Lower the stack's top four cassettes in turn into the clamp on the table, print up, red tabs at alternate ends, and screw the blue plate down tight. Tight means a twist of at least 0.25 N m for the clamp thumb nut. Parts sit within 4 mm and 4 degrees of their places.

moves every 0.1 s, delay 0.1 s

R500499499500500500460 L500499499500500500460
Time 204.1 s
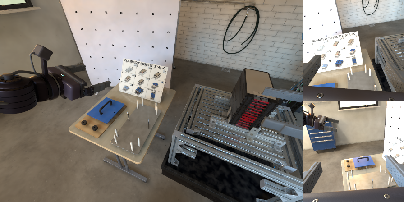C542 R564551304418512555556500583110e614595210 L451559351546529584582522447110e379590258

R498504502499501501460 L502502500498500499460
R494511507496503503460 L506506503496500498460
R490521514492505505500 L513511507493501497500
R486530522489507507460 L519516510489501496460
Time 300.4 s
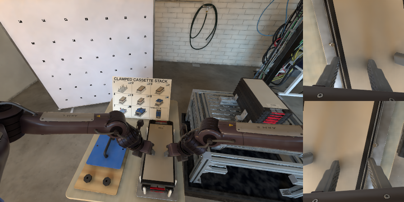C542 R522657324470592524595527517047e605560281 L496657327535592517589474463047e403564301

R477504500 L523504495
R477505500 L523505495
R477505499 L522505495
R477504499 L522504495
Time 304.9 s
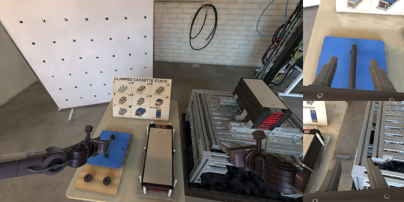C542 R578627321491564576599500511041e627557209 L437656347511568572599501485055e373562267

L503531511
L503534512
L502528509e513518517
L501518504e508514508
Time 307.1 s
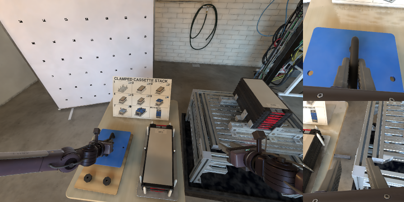C542 R578627321491565576599500511041e627557208 L440667352510569572599500486013e378569275

L530459495501498499500
L534464495501498499500
L541472494e514501522
L546480493e522505530
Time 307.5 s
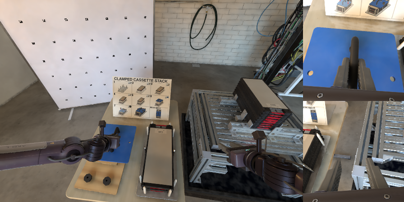C542 R577627321491565576599500511041e627557209 L454649350508569572599500489013e380566279

L550487491e528513532
L552491490
L552495490
L551498490
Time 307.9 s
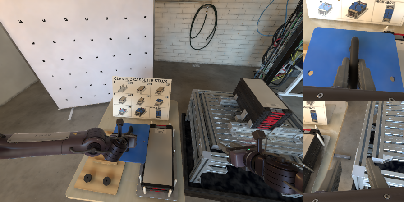C542 R577627321491565576599500511041e626557208 L473645346508568573599500489013e390571289

L550500490
L550502490
L545504491
L539505492
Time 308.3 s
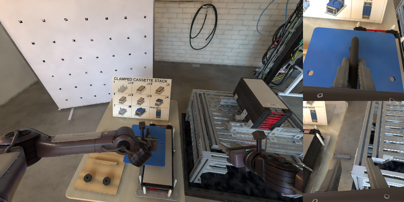C542 R577627321491565576599500511041e626557208 L496646342508568573599500489013e408588296

L528506494
L517506495
L508503497
L503500498
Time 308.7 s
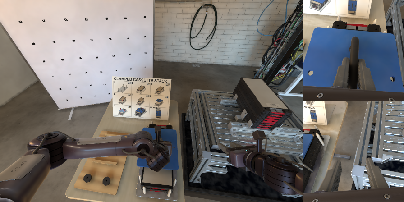C542 R577627321491565576599500511041e626557208 L509650340508568573599500489013e421593298

L500499498
hold
hold
hold
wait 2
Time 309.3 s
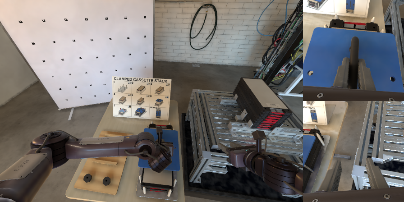C542 R577627321491565576599500511041e626557208 L510650340508568572599500489013e422593299

L498497499
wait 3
L499498498
hold
L499499498501500501500
L498500498
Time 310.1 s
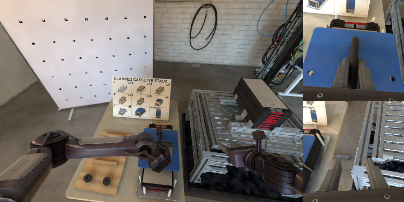C542 R577627321491565576599500511041e626557208 L510650340508568572599500489013e422593299

L499501498
L499502499
L499503499
L498503499
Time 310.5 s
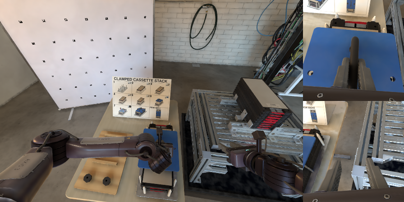C542 R577627321491565576599500511041e626557208 L510652340508568573599501489013e422592299

L498503499
L499503498
L499503498
L499503498
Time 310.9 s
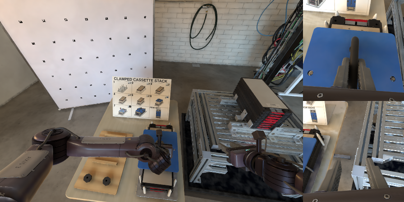C542 R577627321491565576599500511041e626557208 L509654340507568573599501489013e423591301

L499503499
L499503499
L499503499
L499502498
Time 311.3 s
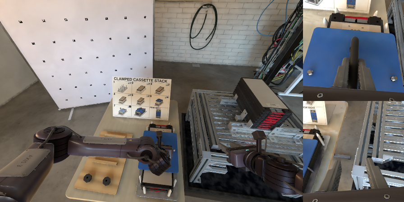C542 R577627321491565576599500511041e626557208 L510657340508568573599501489013e423590301

hold
hold
L499498499
hold
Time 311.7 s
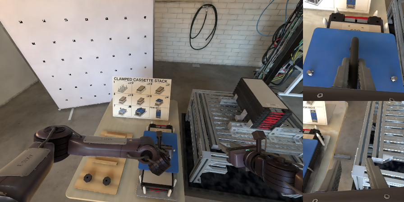C542 R577627321491565576599500511041e626557209 L510657340508568573599501489013e424589302

hold
hold
L499500499500500500536
hold
hold
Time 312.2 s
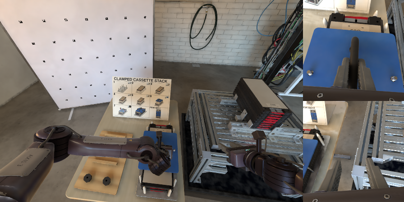C542 R577627321491564576599500511041e626557209 L510657340508568573599501489013e424589302

hold
L499499500
hold
L499498499
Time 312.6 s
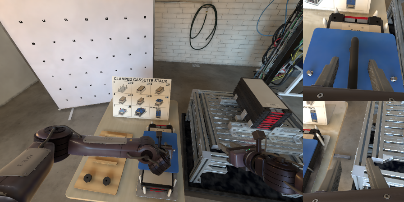C542 R577627321491565576599500511041e626557209 L510657340508568573599501489049e424589302

L497494497
L494489496
L488481493499503500500
L482476490498507500500
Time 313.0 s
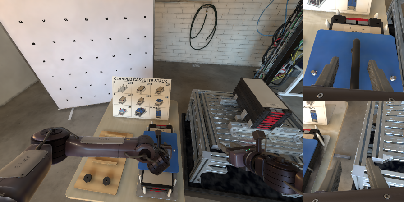C542 R577627321491565576599500511041e626557209 L508653339508568573599501488049e422590301

L472479485496513501500
L463487480494518502500
L457497476491521503500
L455505474489523505500
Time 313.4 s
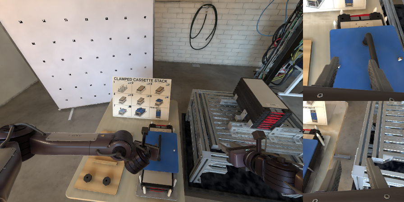C542 R577627321491564576599500511041e626557209 L492646331524575562593501463049e397575295

L455510473488524507500
L456513472487524508500
L455517472486523510500
L454520474486523512500
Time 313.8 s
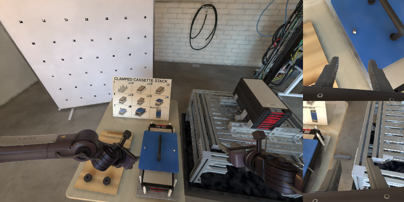C542 R577627321491564576599500511041e627557209 L476651321531586540576502435049e383566283

L454523475486523515500
L455525476487523517500
L459526478489521516500
L464525481491518515500
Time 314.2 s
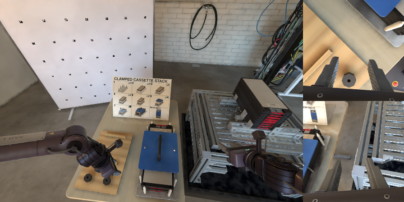C542 R577627321491565576599500511041e627557209 L454662309517598510546501411049e379563278

L470523485493515514500
L477519489495512511500
L485513492497508507500
L492507496498505504500
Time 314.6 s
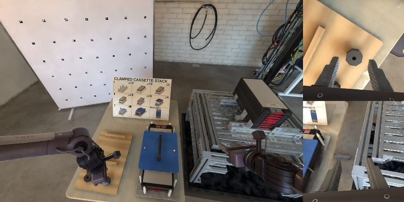C542 R577627321491565576599500511041e627557209 L444670304503600501529500404049e381565281

L496503498
L499500499500500501500
hold
hold
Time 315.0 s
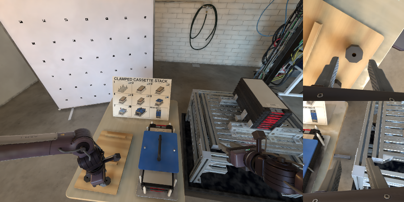C542 R577627321491565576599500511041e627557209 L443672304500600500527500404049e382565282

hold
hold
L500500499
L501500499
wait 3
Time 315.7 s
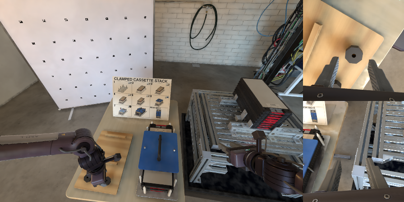C542 R577627321491565576599500511041e627557209 L443672304500600500527500404049e382566283

L499505499e503499504
L499512499500501500500
L500517500500502500500
L500520499
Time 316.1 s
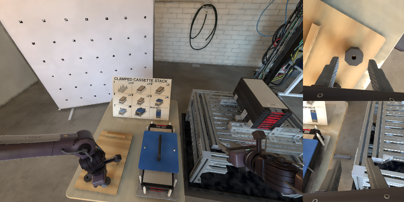C542 R577627321491565576599500511041e627557209 L443677304500600499525500403049e384567284

L500519499501501499500
L500515499
L499509499
L500505499500500500500
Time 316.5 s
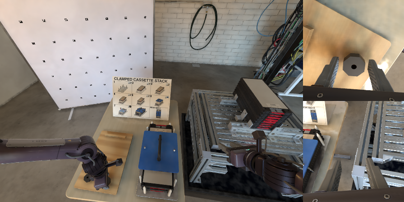C542 R577627321491565576599500511041e627557209 L443683304500600500524500403049e385570285

hold
hold
L499499499500500500460
L499499499500500500460
L500499499500500500460
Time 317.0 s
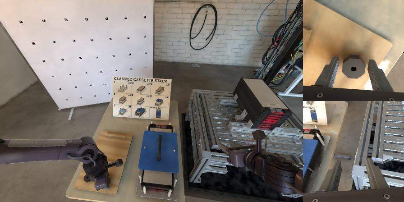C542 R577627321491565576599500511041e627557209 L443684304500600500524500403049e385570285

L500499500500500500460
L500500500500500500465
hold
hold
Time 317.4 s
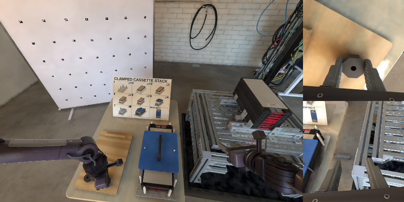C542 R577627321491565576599500511041e627557209 L443684304500600500524500403034e386570285

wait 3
L500495499
L500489499501499500500
L503481501501496500500
L508473502500490500500
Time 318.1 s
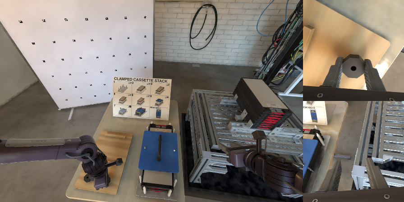C542 R577627321491565576599500511041e627557209 L443681304500600500526500403034e385569285

L516466505500481500500
L523463508500471500500
L530466511500462500500
L534470512500456500500e524495526
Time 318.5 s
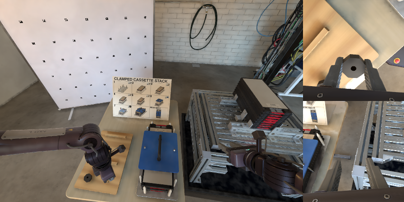C542 R577627321491565576599500511041e627557209 L454664308500600501564500423034e388566289

L536474512499452500500
L537476513500449500500e531492528
L537479512500448500500e536477530
L537479513500447500500e540466529
